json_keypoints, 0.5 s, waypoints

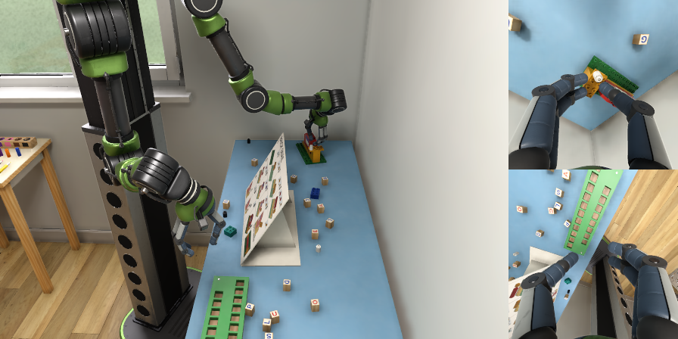R 355 -321 1037, 1 0 -100, -64 -77 0, 43, tips 0 -31 145, 12 30 147, -12 30 147. L 353 592 867, -15 8 -99, -88 45 16, 16, tips 0 17 146, 12 -16 147, -12 -16 147. Base. Camera 796 -922 1693, -37 76 -53, 91 42 -3
{"right": {"points": [354.6, -321.2, 1157.4, 375.6, -296.7, 1037.6, 335.1, -345.4, 1037.3], "thumb": [0.0, -30.9, 145.5], "index": [11.5, 29.6, 146.8], "middle": [-11.5, 29.6, 146.7]}, "left": {"points": [370.1, 582.9, 985.7, 336.8, 600.2, 870.3, 368.5, 583.9, 864.4], "thumb": [0.0, 17.3, 145.6], "index": [11.5, -16.0, 146.7], "middle": [-11.5, -16.0, 146.7]}, "base": [0.0, 0.0, 0.000]}

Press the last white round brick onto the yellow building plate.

{"right": {"points": [354.5, -321.9, 1157.3, 375.7, -296.8, 1037.5, 334.6, -346.2, 1037.1], "thumb": [0.0, -31.1, 145.5], "index": [11.5, 30.5, 147.0], "middle": [-11.5, 30.5, 147.0]}, "left": {"points": [417.0, 423.0, 974.4, 414.1, 453.7, 856.0, 461.0, 449.5, 863.4], "thumb": [0.0, 22.7, 145.5], "index": [11.5, -21.6, 146.6], "middle": [-11.5, -21.6, 146.7]}, "base": [0.0, -0.1, 0.000]}
